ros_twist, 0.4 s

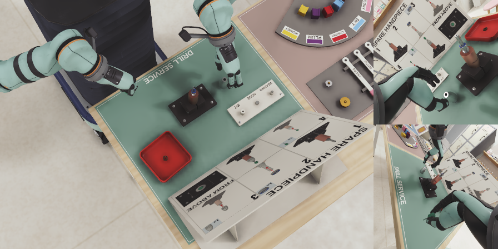R 389 -86 77, 4 3 -100, 83 55 5, 2, tips 13 28 104, 14 48 105, 6 38 53. L 495 143 68, 0 0 -100, -100 4 0, 40, tips 13 -14 104, 20 -66 105, 5 -67 105. Base. Camera 835 -232 1234, -24 18 -95, 58 82 1

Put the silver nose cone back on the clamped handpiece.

right_twist: {linear: {x: 0.000, y: 0.000, z: 0.000}, angular: {x: 0.00, y: 0.00, z: 0.00}}
right_gripper: {position: 0.000}
right_thumb: {thumb_x: 0.000, thumb_y: 0.000, thumb_z: 0.000}
right_index: {index_x: 0.000, index_y: 0.000, index_z: 0.000}
right_middle: {middle_x: 0.000, middle_y: 0.000, middle_z: 0.000}
left_twist: {linear: {x: -0.001, y: 0.005, z: -0.007}, angular: {x: 0.01, y: 0.00, z: 0.03}}
left_gripper: {position: 0.036}
left_thumb: {thumb_x: -0.001, thumb_y: 0.002, thumb_z: 0.001}
left_index: {index_x: 0.000, index_y: 0.002, index_z: 0.001}
left_middle: {middle_x: 0.000, middle_y: 0.001, middle_z: 0.000}
cmd_vel: {linear: {x: 0.000, y: 0.000}, angular: {z: 0.000}}
